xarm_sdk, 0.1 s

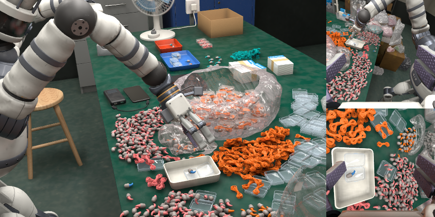R 504 -343 850, 33 -55 -77, -17 -84 52, 120. L 355 129 1082, -9 -96 -27, -96 1 28, 120. Camera 105 -1182 1410, 30 85 -43, 93 -36 -7
right.set_servo_cartesian([504.4, -343.1, 849.7, 145.8, -21.8, 2.6])
right.set_gripper_position(850)
left.set_servo_cartesian([355.0, 129.0, 1082.5, 133.4, -67.3, -46.3])
left.set_gripper_position(850)

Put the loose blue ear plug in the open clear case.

right.set_servo_cartesian([499.4, -341.8, 851.6, 145.1, -20.8, 1.4])
left.set_servo_cartesian([355.0, 129.0, 1082.2, 133.5, -67.3, -46.4])
